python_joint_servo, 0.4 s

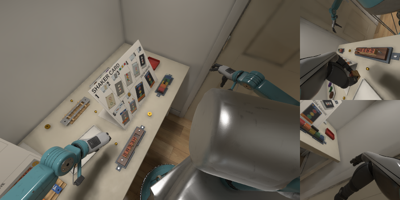R joints -48 56 56 130 41 -47 23, 398 -522 931, 29 -25 -92, 95 -7 32, 96, tips 15 -12 123, 21 106 124, 4 106 125. L joints 116 74 -123 131 93 -31 -41, 413 205 905, 31 -4 -95, -8 99 -7, 7, tips 16 -31 124, 16 -61 126, 7 -45 63. Torso joints 256. Base. Camera 167 146 1528, 43 -33 -84, -55 -83 4
right.servo_j([-0.838, 0.974, 0.969, 2.271, 0.708, -0.818, 0.409])
right.gripper.move(0.096)
right.move_thumb(0.015, -0.012, 0.123)
right.move_index(0.021, 0.106, 0.124)
right.move_middle(0.004, 0.106, 0.125)
left.servo_j([2.024, 1.289, -2.146, 2.279, 1.622, -0.535, -0.723])
left.gripper.move(0.007)
left.move_thumb(0.016, -0.031, 0.124)
left.move_index(0.016, -0.061, 0.126)
left.move_middle(0.007, -0.045, 0.063)
torso.move(0.256)
base.move(0.000, 0.000, 0.000)

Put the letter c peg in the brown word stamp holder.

right.servo_j([-0.835, 0.974, 0.953, 2.265, 0.697, -0.810, 0.413])
left.servo_j([1.948, 1.028, -2.031, 2.139, 1.983, -0.749, -1.351])
left.gripper.move(0.000)
left.move_thumb(0.017, -0.042, 0.121)
left.move_index(0.018, -0.050, 0.122)
left.move_middle(0.007, -0.045, 0.062)
torso.move(0.260)
